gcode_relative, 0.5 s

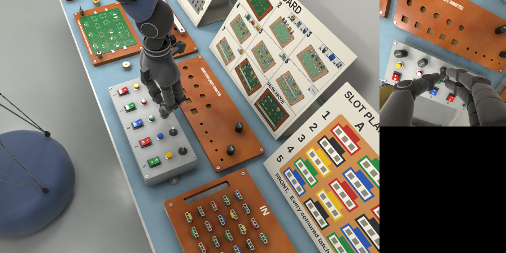R 612 -564 108, 0 1 -100, 23 -97 -1, 11, tips 0 -17 176, 15 17 178, -15 16 178. Base. Camera 393 -1055 779, 30 48 -83, 85 -52 1

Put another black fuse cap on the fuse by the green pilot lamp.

G91 G1 X-1.0 Y-0.2 Z-3.2 A0.0 B0.0 C0.0 S0.0
